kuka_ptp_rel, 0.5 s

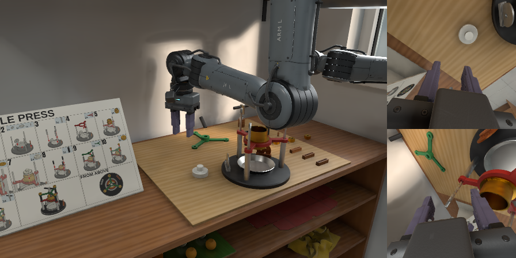R joints -20 13 -54 121 38 -52 100, 306 27 221, 58 34 -74, -81 10 -58, 64. L joints -13 3 4 114 18 -102 -82, 350 307 173, 0 0 -100, -87 -50 0, 38. Torso joints 655. Base. Camera -401 715 505, 80 -48 -36, -51 -86 -1

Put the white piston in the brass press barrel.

R: PTP_REL {A1 18.52, A2 8.45, A3 -10.34, A4 -1.79, A5 19.42, A6 -8.32, A7 -48.70}
L: PTP_REL {A1 -2.30, A2 -2.62, A3 -5.36, A4 -9.08, A5 0.96, A6 12.19, A7 3.32}
